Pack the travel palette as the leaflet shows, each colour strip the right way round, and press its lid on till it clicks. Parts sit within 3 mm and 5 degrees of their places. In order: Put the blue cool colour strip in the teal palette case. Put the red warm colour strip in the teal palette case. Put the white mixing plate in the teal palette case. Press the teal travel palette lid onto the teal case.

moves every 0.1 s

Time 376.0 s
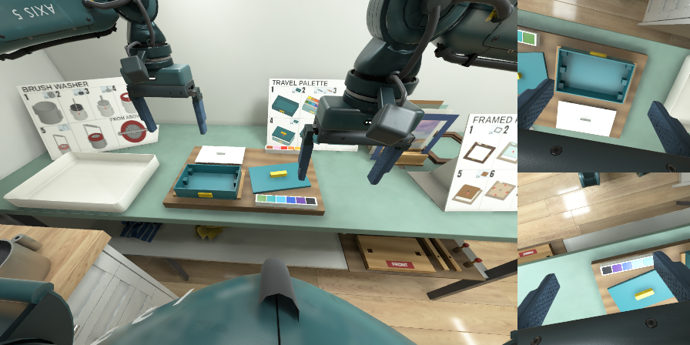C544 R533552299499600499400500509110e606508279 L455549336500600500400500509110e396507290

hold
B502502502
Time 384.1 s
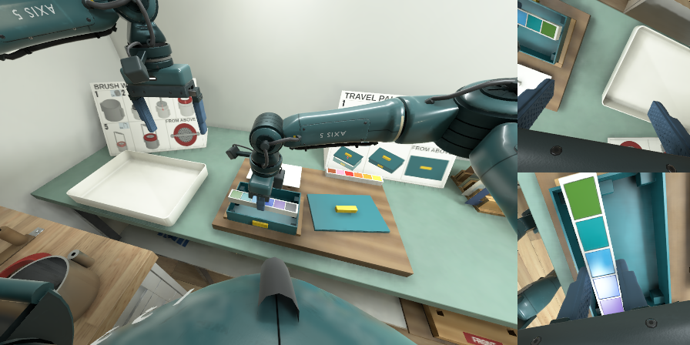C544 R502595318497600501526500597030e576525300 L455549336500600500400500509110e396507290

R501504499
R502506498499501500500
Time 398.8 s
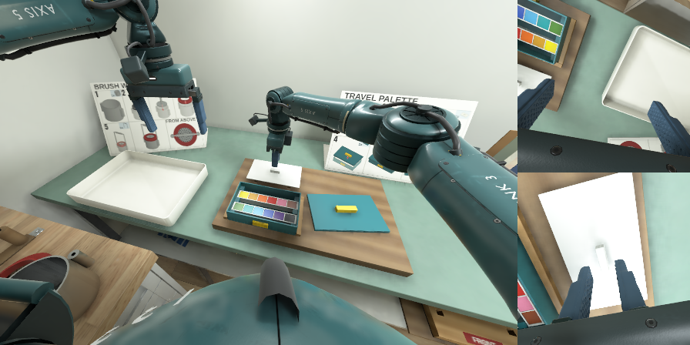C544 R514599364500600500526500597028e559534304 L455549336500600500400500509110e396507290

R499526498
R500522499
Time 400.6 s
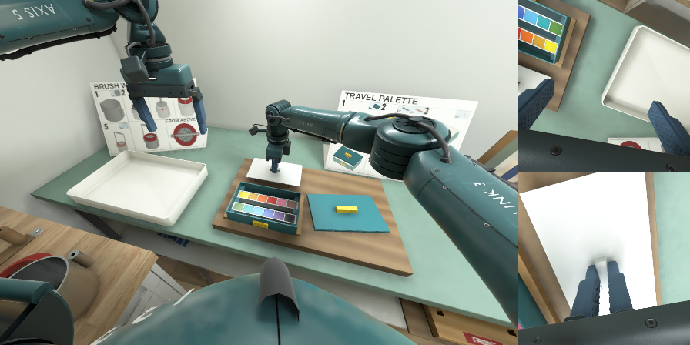C544 R514604364500600501526499597011e560538304 L455549336500600500400500509110e396507290

R499470495499500500500
R497474487
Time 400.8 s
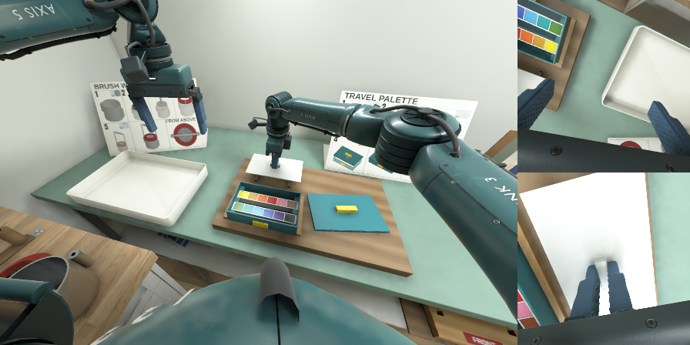C544 R514598363500600500526500597011e561534304 L455549336500600500400500509110e396507290

R494485476499500501500
R490494464498500502500
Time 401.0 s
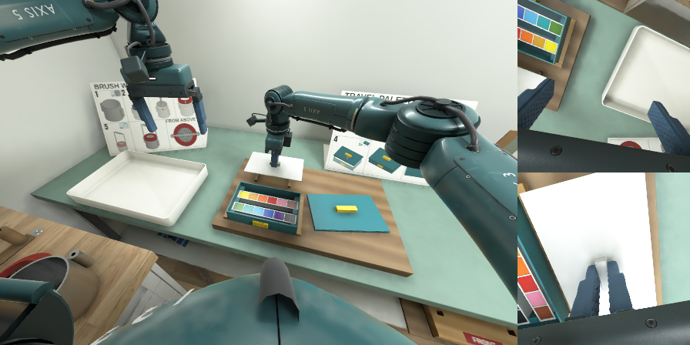C544 R513595358500600500526500597011e565531303 L455549336500600500400500509110e396507290

R488498455497500502500e523490496
R486500450497500502500e520491496
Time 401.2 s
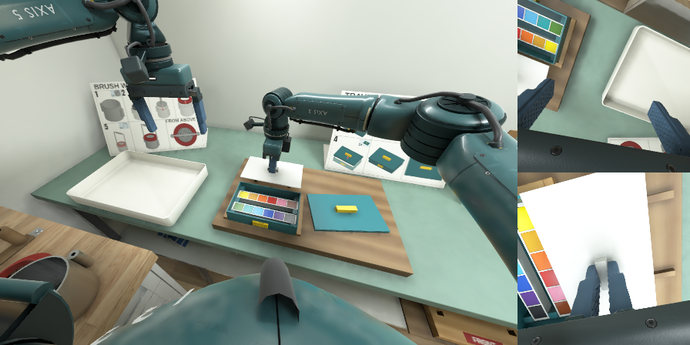C544 R510594348498600498526502596011e570529302 L455549336500600500400500509110e396507290

R486501449497500502500e517493496
R487503452497500502500e514494496
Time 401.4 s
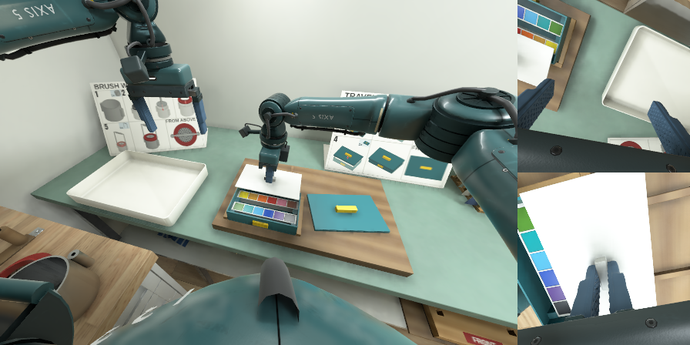C544 R507594337497600497526504596011e574528301 L455549336500600500400500509110e396507290

R489504458498500502500e509499498
R492503470498500502500e505500499
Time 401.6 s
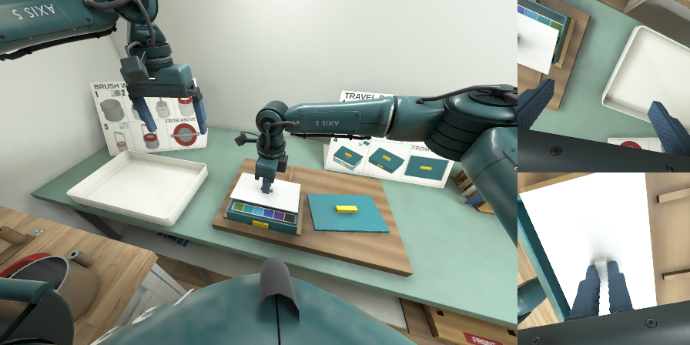C544 R505595328496600495526506596011e576527301 L455549336500600500400500509110e396507290

R495502481
R497501491
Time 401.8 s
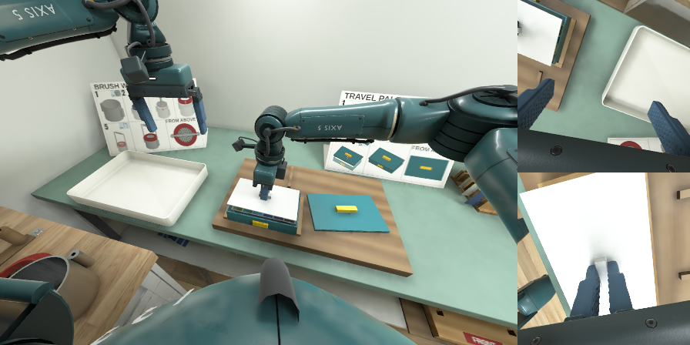C544 R504595324494600494526507596011e576527301 L455549336500600500400500509110e396507290

hold
hold
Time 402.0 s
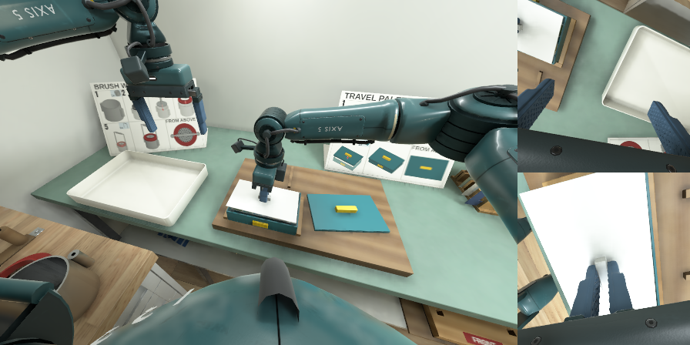C544 R503596323494600494526507596011e576527301 L455549336500600500400500509110e396507290

hold
R501501500
R501503501
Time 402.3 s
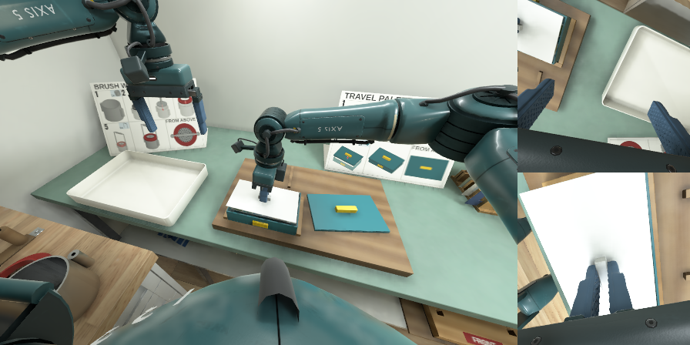C544 R503596323494600494526507596011e577527301 L455549336500600500400500509110e396507290

R501505501
R501506501
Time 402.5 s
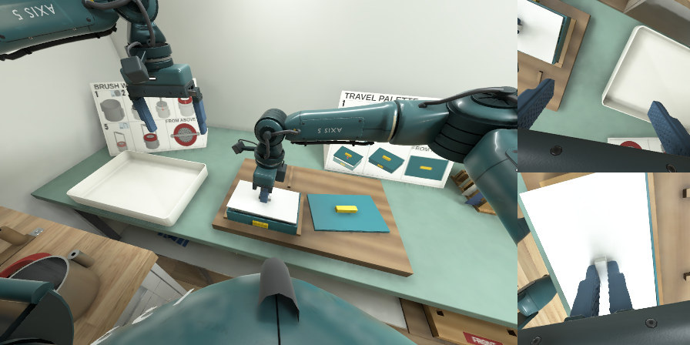C544 R504597323494600494526507596011e577528301 L455549336500600500400500509110e396507290

R502506501
R503506501
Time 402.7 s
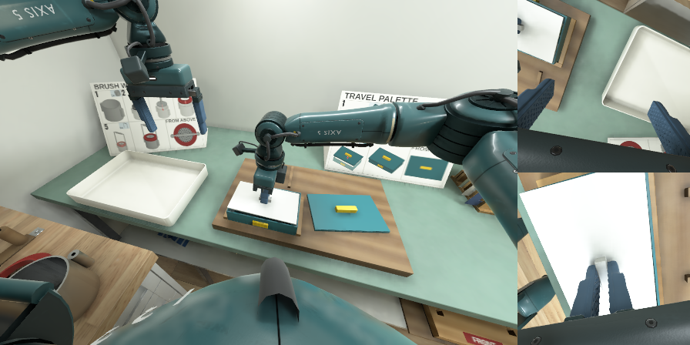C544 R504598324495600494526507596011e577528301 L455549336500600500400500509110e396507290

R502507501501500499500
R500508501503499498500
